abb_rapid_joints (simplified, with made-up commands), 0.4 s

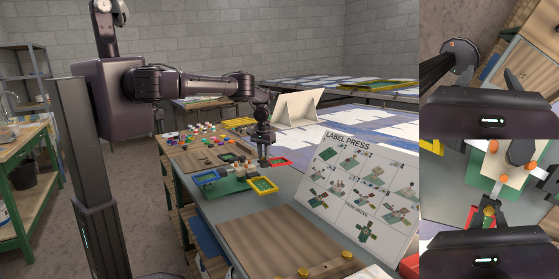R joints 82 28 -100 55 -74 2 116, 599 -243 107, 0 0 -100, -3 100 0, 24. L joints 123 70 -131 130 -76 2 59, 356 288 212, 0 0 -100, 100 5 0, 70. Torso joints 813. Base. Camera -350 -961 575, 63 72 -29, 73 -67 -9
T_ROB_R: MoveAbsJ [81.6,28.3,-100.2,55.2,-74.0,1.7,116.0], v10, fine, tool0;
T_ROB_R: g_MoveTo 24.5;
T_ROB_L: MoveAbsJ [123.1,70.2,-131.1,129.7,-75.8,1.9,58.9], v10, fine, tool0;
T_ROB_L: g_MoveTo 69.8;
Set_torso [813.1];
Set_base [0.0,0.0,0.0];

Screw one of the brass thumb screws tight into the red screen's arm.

T_ROB_R: MoveAbsJ [79.9,28.7,-96.4,54.7,-75.3,-0.8,144.0], v40, fine, tool0;
T_ROB_R: g_MoveTo 14.0;
T_ROB_L: g_MoveTo 70.3;
Set_base [0.0,-0.1,0.0];
